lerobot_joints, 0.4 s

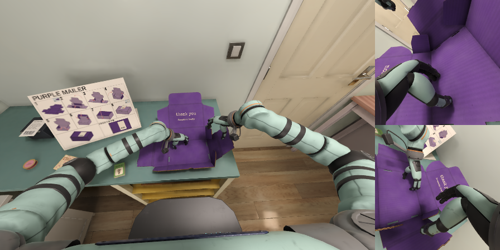R joints 36 56 -39 124 77 -79 46, 415 -151 166, -1 3 -100, 77 63 1, 67, tips 13 0 104, 18 79 105, 3 79 105. L joints 42 28 -56 87 72 -60 3, 443 15 14, 0 0 -100, -41 91 0, 49, tips 13 -8 104, 18 -70 105, 4 -70 105. Torso joints 349. Base. Head -3 49. Camera 85 -5 625, 64 -3 -77, -5 -100 0
{"right_j1.pos": 36.3, "right_j2.pos": 55.9, "right_j3.pos": -38.5, "right_j4.pos": 123.7, "right_j5.pos": 76.6, "right_j6.pos": -79.4, "right_j7.pos": 46.4, "right_grip.pos": 83, "right_thumb_x.pos": 13.0, "right_thumb_y.pos": -0.2, "right_thumb_z.pos": 104.2, "right_index_x.pos": 17.5, "right_index_y.pos": 79.1, "right_index_z.pos": 105.4, "right_middle_x.pos": 3.2, "right_middle_y.pos": 79.5, "right_middle_z.pos": 105.2, "left_j1.pos": 41.8, "left_j2.pos": 28.2, "left_j3.pos": -55.8, "left_j4.pos": 87.1, "left_j5.pos": 72.2, "left_j6.pos": -59.5, "left_j7.pos": 3.3, "left_grip.pos": 61, "left_thumb_x.pos": 13.2, "left_thumb_y.pos": -8.3, "left_thumb_z.pos": 104.1, "left_index_x.pos": 17.6, "left_index_y.pos": -70.1, "left_index_z.pos": 104.9, "left_middle_x.pos": 3.6, "left_middle_y.pos": -70.4, "left_middle_z.pos": 104.6, "t1.pos": 349.0, "forward.pos": 0.0, "left.pos": 0.0, "turn_left.pos": 0.0, "pan.pos": -2.9, "tilt.pos": 48.6}

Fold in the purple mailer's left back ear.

{"right_j1.pos": 36.0, "right_j2.pos": 45.0, "right_j3.pos": -46.3, "right_j4.pos": 118.6, "right_j5.pos": 65.9, "right_j6.pos": -78.2, "right_j7.pos": 35.1, "right_grip.pos": 83, "right_thumb_x.pos": 12.8, "right_thumb_y.pos": -0.4, "right_thumb_z.pos": 104.1, "right_index_x.pos": 17.6, "right_index_y.pos": 79.0, "right_index_z.pos": 105.4, "right_middle_x.pos": 3.2, "right_middle_y.pos": 78.9, "right_middle_z.pos": 105.2, "left_j1.pos": 41.3, "left_j2.pos": 27.7, "left_j3.pos": -56.1, "left_j4.pos": 85.9, "left_j5.pos": 71.6, "left_j6.pos": -58.6, "left_j7.pos": 2.3, "left_grip.pos": 68, "left_thumb_x.pos": 12.5, "left_thumb_y.pos": -6.1, "left_thumb_z.pos": 104.6, "left_index_x.pos": 17.6, "left_index_y.pos": -72.4, "left_index_z.pos": 105.1, "left_middle_x.pos": 3.5, "left_middle_y.pos": -73.3, "left_middle_z.pos": 105.0, "t1.pos": 348.5, "forward.pos": 0.2, "left.pos": -0.1, "turn_left.pos": 0.0, "pan.pos": -2.9, "tilt.pos": 48.5}
